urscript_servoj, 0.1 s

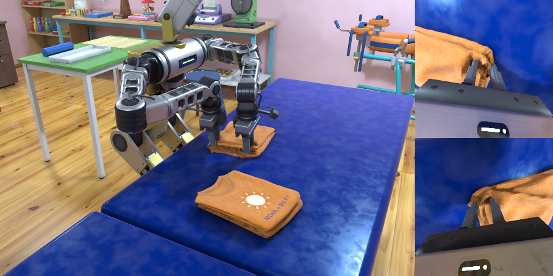R joints 78 55 -82 134 -93 83 -109, 312 -139 35, -1 19 -98, -11 97 19, 28. L joints 95 -22 -104 49 101 -92 -104, 436 -126 34, -2 19 -98, 12 -97 -19, 27. Torso joints 230. Base. Camera 924 -1173 615, -48 77 -43, 85 52 -1
servoj([1.3549, 0.9681, -1.4247, 2.3311, -1.6300, 1.4424, -1.9070]) # right
rq_move(191) # right
servoj([1.6549, -0.3802, -1.8194, 0.8500, 1.7656, -1.5991, -1.8198]) # left
rq_move(192) # left
set_torso([0.230])
set_base([0.000, 0.000, 0.0000])

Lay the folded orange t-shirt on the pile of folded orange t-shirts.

servoj([1.3656, 0.9644, -1.4309, 2.3280, -1.6281, 1.4751, -1.9037]) # right
servoj([1.6528, -0.3755, -1.8085, 0.8595, 1.7596, -1.5734, -1.8125]) # left
set_base([0.000, 0.000, 0.0001])
